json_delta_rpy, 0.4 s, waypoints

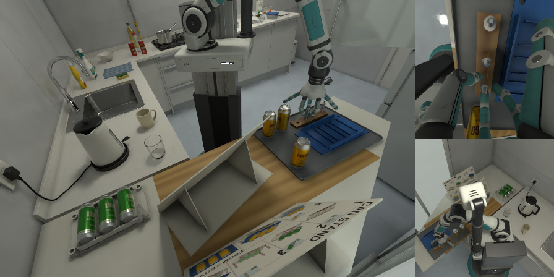R 109 502 68, 0 0 -100, 98 -19 0, 28, tips 0 -21 147, 112 -36 130, 13 18 147, -13 18 147, -113 -37 129. Camera 942 301 637, -69 -28 -67, -26 96 -13

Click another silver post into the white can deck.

{"arm": {"position": {"x": 0.0, "y": 0.0, "z": 0.1}, "rotation": {"roll": -0.4, "pitch": 0.1, "yaw": -0.5}, "grip": 0.07, "thumb": {"thumb_x": 0.0, "thumb_y": 9.2, "thumb_z": -0.9}, "index": {"index_x": -0.5, "index_y": 0.4, "index_z": 0.1}, "middle": {"middle_x": -6.0, "middle_y": -7.6, "middle_z": -0.7}, "ring": {"ring_x": 6.1, "ring_y": -8.2, "ring_z": -0.7}, "little": {"little_x": -0.1, "little_y": 0.0, "little_z": -0.1}}}
